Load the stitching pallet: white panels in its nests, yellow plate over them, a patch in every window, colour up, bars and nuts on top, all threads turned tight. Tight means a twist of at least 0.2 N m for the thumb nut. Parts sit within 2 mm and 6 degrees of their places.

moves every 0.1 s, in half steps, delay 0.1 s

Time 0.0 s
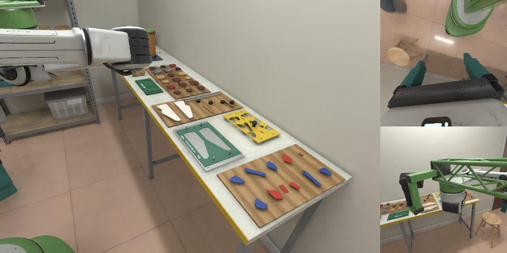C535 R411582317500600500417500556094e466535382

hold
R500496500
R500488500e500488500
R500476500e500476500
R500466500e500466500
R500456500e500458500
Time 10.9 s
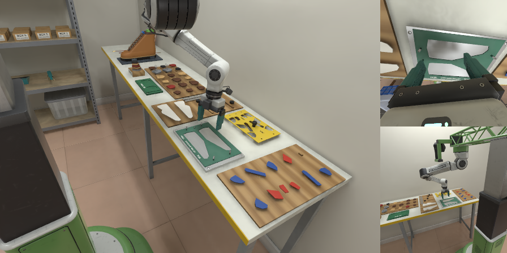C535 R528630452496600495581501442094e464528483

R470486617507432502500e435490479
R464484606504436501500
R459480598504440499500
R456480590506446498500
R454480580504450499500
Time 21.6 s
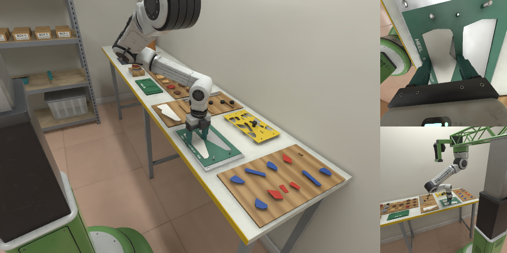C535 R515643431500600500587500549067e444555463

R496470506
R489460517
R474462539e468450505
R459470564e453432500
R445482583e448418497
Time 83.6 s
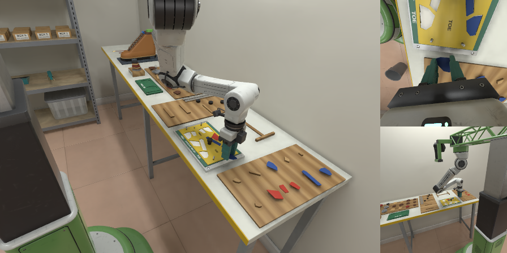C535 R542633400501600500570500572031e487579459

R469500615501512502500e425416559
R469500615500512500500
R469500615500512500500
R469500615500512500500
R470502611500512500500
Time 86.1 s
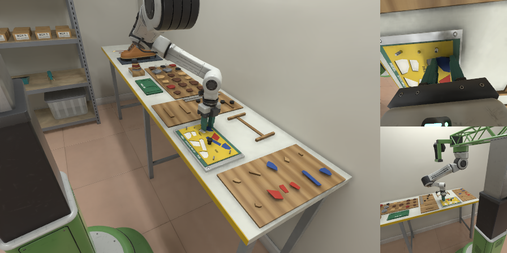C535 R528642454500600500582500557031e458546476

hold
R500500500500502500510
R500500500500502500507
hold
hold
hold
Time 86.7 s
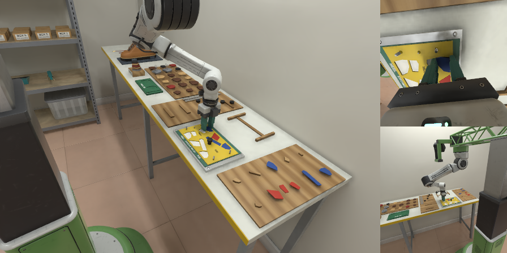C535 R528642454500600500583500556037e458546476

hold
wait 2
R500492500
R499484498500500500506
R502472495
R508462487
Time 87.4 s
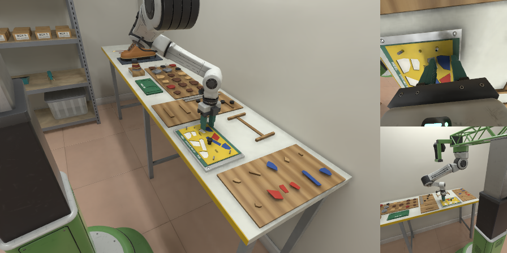C535 R528639454500600500583500556038e457544476

R521464463
R535472438500502500500
R549484417
R555494404500504500500
R557498399
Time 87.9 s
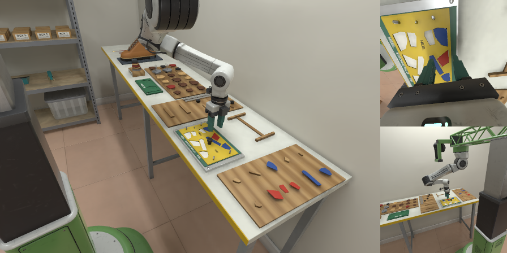C535 R537633439500600500583500555044e466547478

R559498398500504500500
R558500396
R558500396500502500500
R559500398499504498500e597564450
R557500399
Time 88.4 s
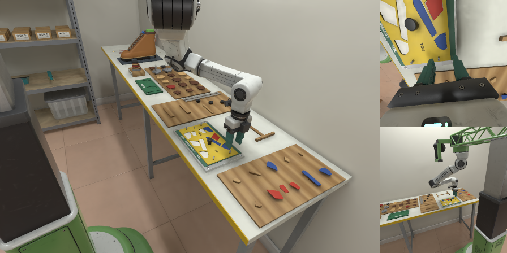C535 R552633411500600500585500553044e492564472

R556500397500504500500
R558500396
R559498398500504500500
R557498399
R557500399499504498500
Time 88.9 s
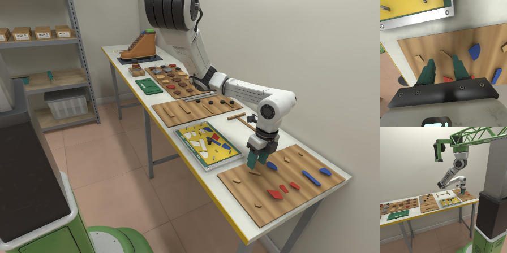C535 R569633381499600501587500549044e523580449

R553504405
R545512424499502498500
R534520445499502498500
R519522470
R509522488
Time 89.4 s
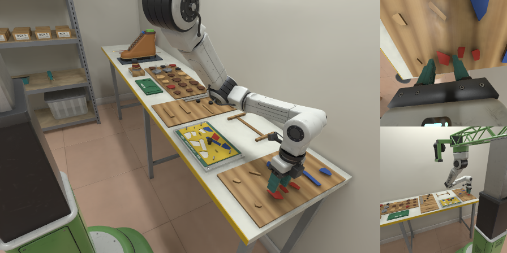C535 R579637363499600500588500548044e536583433

R504514499
R500508500
R500502500
hold
hold
hold
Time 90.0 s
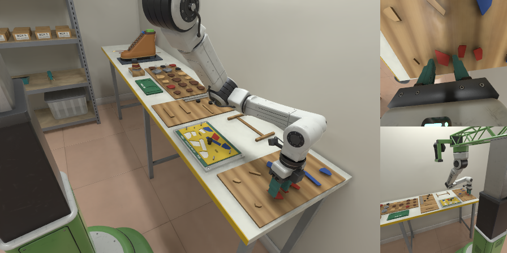C535 R580639362500600500588500548044e535583433

hold
R501508502
R499516503
R498516501
R500514500
R500510500
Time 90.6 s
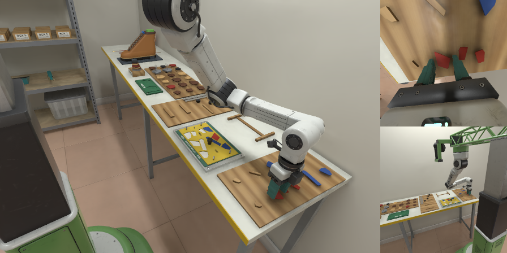C535 R580642363500600500588500548044e534584432

R500506500
hold
hold
R500498500500500500484
hold
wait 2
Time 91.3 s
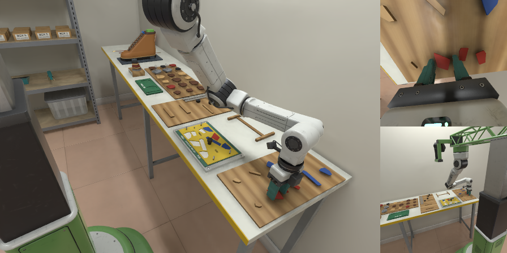C535 R580643363500600500588500548044e534584432

hold
hold
hold
R500500500500500500493
R500500500500500500504
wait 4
R500492500
R498484501
R495472504
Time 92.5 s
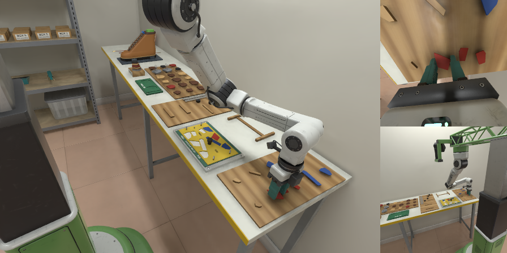C535 R580642363500600500588500548033e535584433

R491462510
R473462527
R452468545
R434480564e441490568
R421492577e428482579
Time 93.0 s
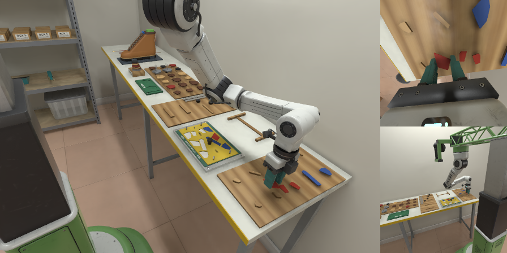C535 R572633370501600500588499548033e527582443

R415498582
R413500582
R411500583
R413500582
R413500584
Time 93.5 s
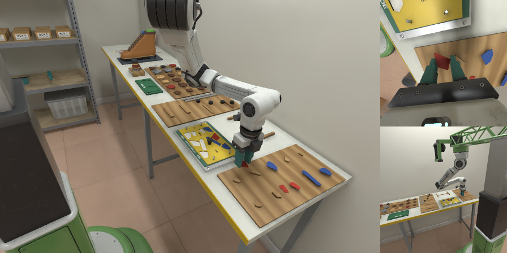C535 R550633392501600500588499548033e503572465

R413502584
R413500582
R415500582
R416502581e393412532
R421508575e399416519
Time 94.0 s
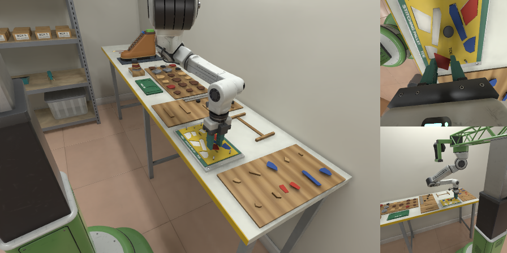C535 R527633415500600500588500548033e475550479

R438518558e427438509
R458528543e456464501
R478530523
R491526510
R498516501
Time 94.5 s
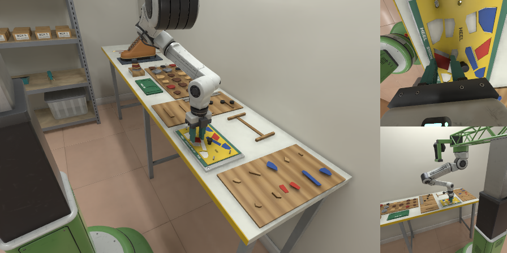C535 R514639427500600500588500548033e463541480

R500508500
hold
hold
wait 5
R502504499
R502506499
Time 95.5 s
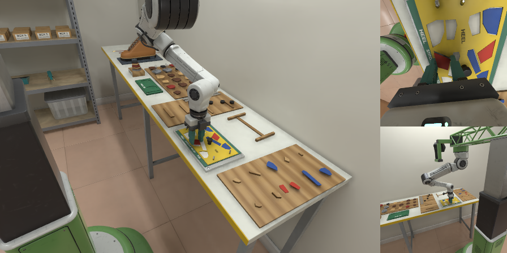C535 R514641427500600500588500548033e463542479

R499508498
R499506498
hold
R500500500
hold
hold
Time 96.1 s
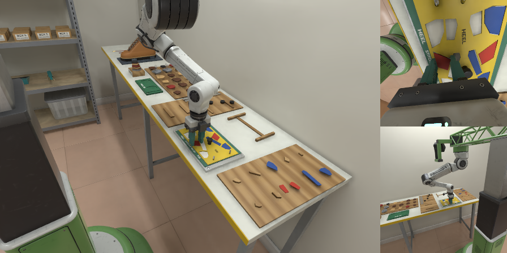C535 R514642427500600500588500548033e464543479

R500500500500500500510
R500500500500500500507
hold
hold
hold
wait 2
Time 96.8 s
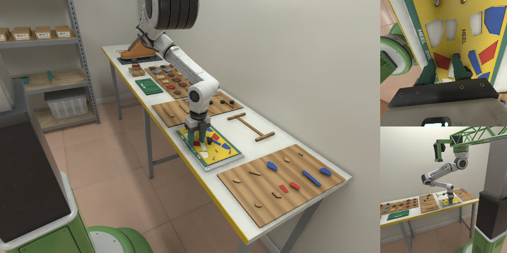C535 R514642427500600500588500548040e464543479

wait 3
R500492500
R500484500
R502470499
R508462497
R526464489500496500500
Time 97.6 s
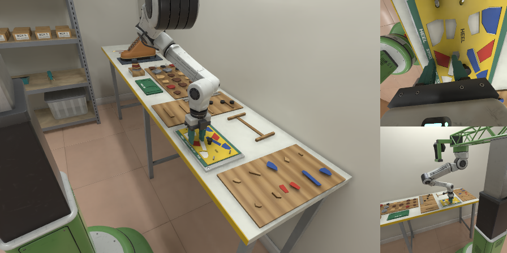C535 R514639427500600500588500548040e464541480

R549472478500492500500
R578484468500490500500
R597494461500486500500
R605498456500484500500
R609500454500484500500e597576467
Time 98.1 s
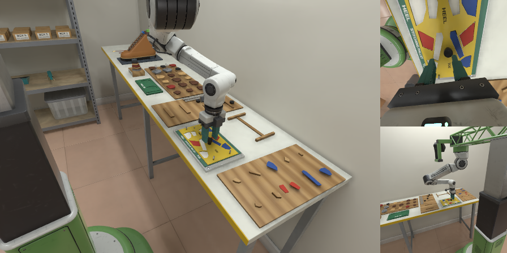C535 R530633420500600500584500554040e477550479

R611500454500484500500
R609500455500484500500
R609500455499484498500
R610500456501484497500
R608500457502484499500
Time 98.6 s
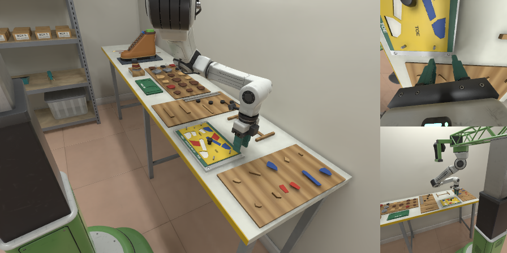C535 R563633406499600499574501568040e509569466

R604502458502484499500
R585510465499488498500
R561520476499492498500
R536524489501496497500
R516522496501498497500
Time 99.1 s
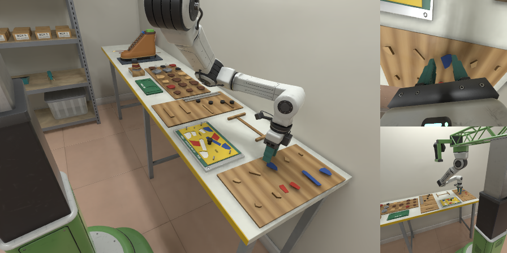C535 R584635398499600500566501575040e525573455

R504514501
R501508502
hold
R500500500
hold
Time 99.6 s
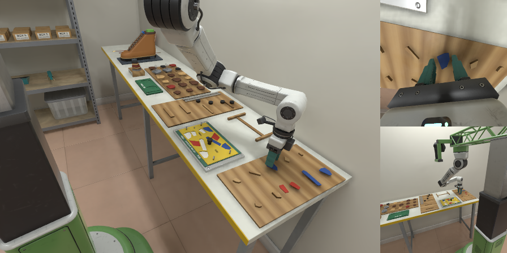C535 R586639397500600500565500576040e526574454

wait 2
R500508500
R500516500500498500500
R499518498
R497514499
R498510501
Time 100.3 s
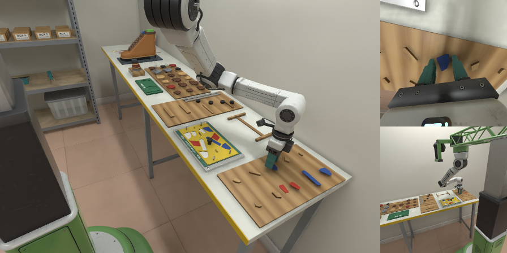C535 R586641397500600500565500576040e525575453

hold
hold
R500500500500500500485
hold
hold
hold
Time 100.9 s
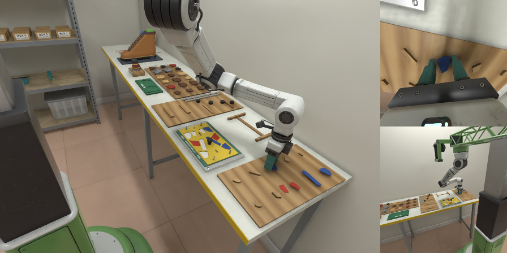C535 R586643397500600500565500576031e525576453

hold
hold
R500498500500500500493
hold
R500500500500500500504
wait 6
R500492500
R500484500
R494470502
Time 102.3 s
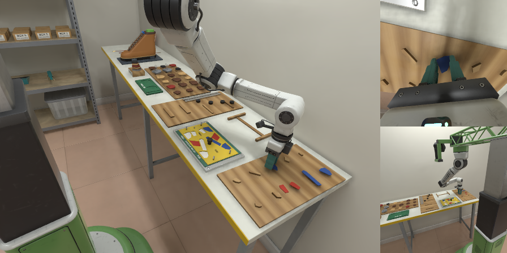C535 R586642397500600500565500576031e525575453

R486460507500502500500
R466462518500506500500
R441470532500510500500e454480544
R418482544500514500500
R404492552500516500500
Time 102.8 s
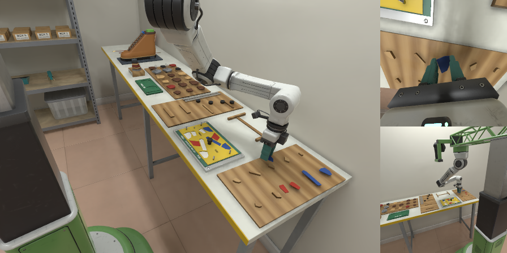C535 R576633402501600500569499573031e515571463

R397498556501518502500
R395498557501518502500
R393500557499518503500
R394500559499518503500
R396500559500518500500
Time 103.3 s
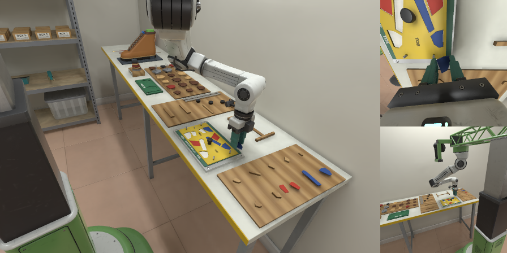C535 R551633416500600500579500562031e493562474

R395500557500518500500
R395500557501518502500
R395500557501516502500
R399502555500516500500
R404506553498516501500
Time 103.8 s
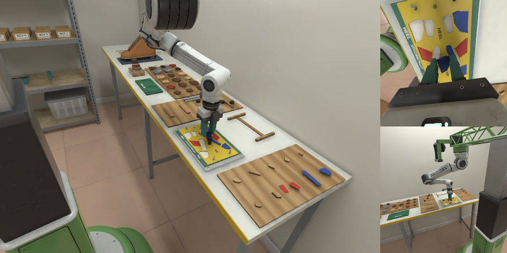C535 R520633433500600500588500547031e459536480

R424518542498512501500
R447528530500508500500
R472530516
R489526506501502502500
R498518501
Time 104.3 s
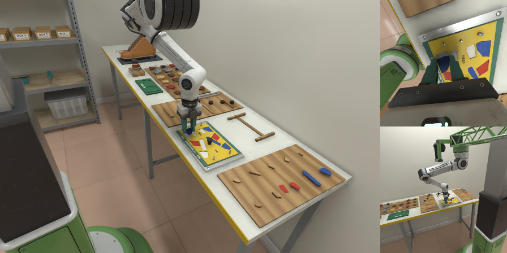C535 R505638442500600500592500539031e451528479

R502508499
R502502499
hold
hold
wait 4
R499504498
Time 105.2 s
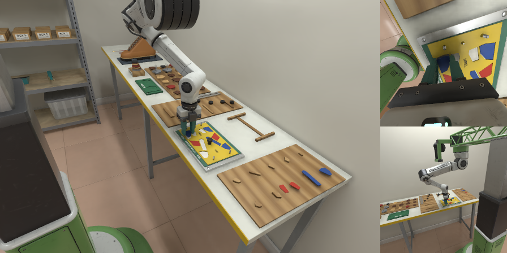C535 R505641442500600500592500539031e452530479

R499506498
R500506500
R498506501
hold
hold
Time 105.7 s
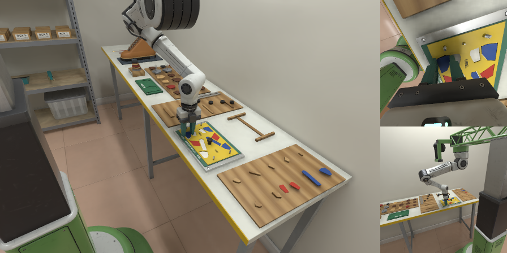C535 R505642442500600500592500539031e452531478

hold
R501498502
hold
hold
R500500500
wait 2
R500500500500502500510
R500500500500502500507
hold
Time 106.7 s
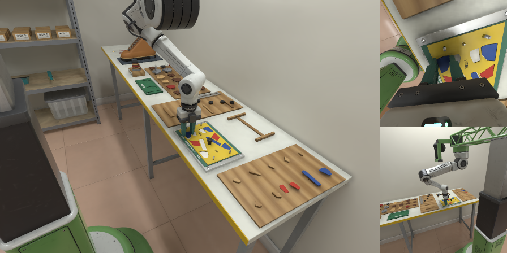C535 R505642442500600500592500538031e452531478

hold
hold
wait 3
R499492498
R501482497500498500505
R509468495500494500500
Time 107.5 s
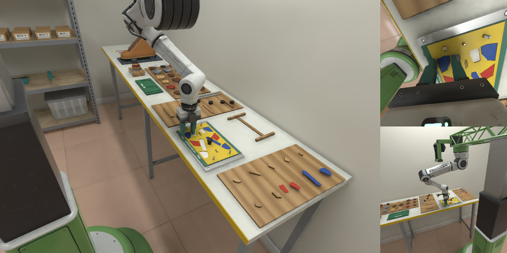C535 R505641442500600500592500538038e452530479

R521460486499490498500
R544464467500476500500e502534493
R567474449500460500500e516578486
R587486435500448500500
R598496429500442500500
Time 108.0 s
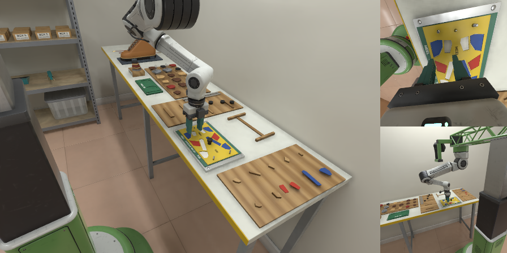C535 R514633435500600500584500555043e453537477

R603500425500440500500
R603500425502440499500
R603500425502440499500
R600500424500440500500e591614416
R600500424500440500500e589604404
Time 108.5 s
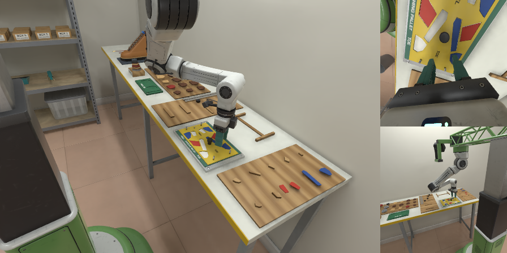C535 R544633413500600500537500593043e480577461

R603498425500440500500e600580411
R603500427501440497500e603560414
R601500427501442497500e593554403
R589500434499448498500e575544401
R577500443499454498500
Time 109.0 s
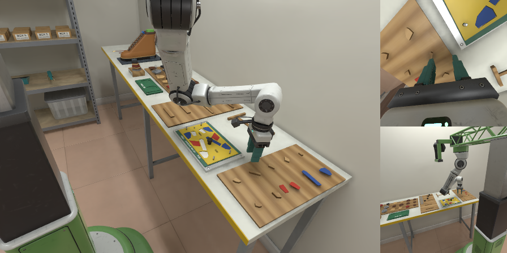C535 R569633395500600500488500599043e501592440

R571500449501458497500e563514433
R570500452501460497500e576492469
R572500453501460497500e590472497
R574500452501460497500e596462506
R572508451501462496500e585464495
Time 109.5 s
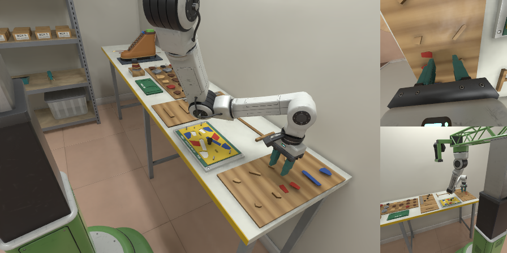C535 R587633381498600500449499586043e520593426

R562514459499468496500
R540520475499482496500
R521520493
R509514501499498496500
R504506501
